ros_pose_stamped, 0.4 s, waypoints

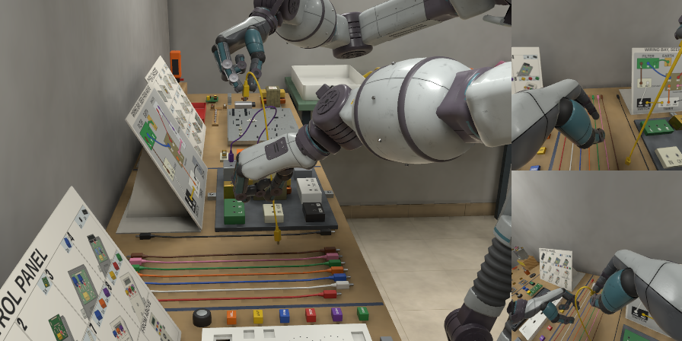R 622 -11 345, -14 67 -73, 98 20 0, 0, tips 22 45 153, 24 72 156, 9 56 79. L 603 135 161, 9 -52 -85, -99 -17 0, 12, tips 21 -35 153, 23 -80 155, 8 -55 93. Base. Camera 654 1178 582, -4 -94 -34, -100 5 0
right_pose: {position: {x: 0.6218, y: -0.0111, z: 0.3445}, orientation: {x: -0.588, y: -0.722, z: -0.230, w: 0.284}}
right_gripper: {position: 0.0000}
right_thumb: {thumb_x: 0.0217, thumb_y: 0.0452, thumb_z: 0.1531}
right_index: {index_x: 0.0239, index_y: 0.0721, index_z: 0.1557}
right_middle: {middle_x: 0.0089, middle_y: 0.0558, middle_z: 0.0786}
left_pose: {position: {x: 0.6025, y: 0.1353, z: 0.1615}, orientation: {x: 0.736, y: -0.619, z: 0.209, w: 0.176}}
left_gripper: {position: 0.0118}
left_thumb: {thumb_x: 0.0211, thumb_y: -0.0353, thumb_z: 0.1533}
left_index: {index_x: 0.0232, index_y: -0.0803, index_z: 0.1547}
left_middle: {middle_x: 0.0081, middle_y: -0.0546, middle_z: 0.0929}
base: {forward: 0.0000, left: 0.0000, turn_left: 0.000}

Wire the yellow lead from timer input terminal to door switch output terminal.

right_pose: {position: {x: 0.6175, y: -0.0151, z: 0.3446}, orientation: {x: -0.595, y: -0.707, z: -0.243, w: 0.296}}
right_thumb: {thumb_x: 0.0238, thumb_y: 0.0501, thumb_z: 0.1521}
right_index: {index_x: 0.0252, index_y: 0.0661, index_z: 0.1538}
right_middle: {middle_x: 0.0089, middle_y: 0.0548, middle_z: 0.0811}
left_pose: {position: {x: 0.6028, y: 0.1116, z: 0.1347}, orientation: {x: 0.736, y: -0.619, z: 0.210, w: 0.176}}
left_gripper: {position: 0.0117}
left_thumb: {thumb_x: 0.0209, thumb_y: -0.0354, thumb_z: 0.1533}
left_index: {index_x: 0.0237, index_y: -0.0810, index_z: 0.1545}
left_middle: {middle_x: 0.0085, middle_y: -0.0540, middle_z: 0.0925}
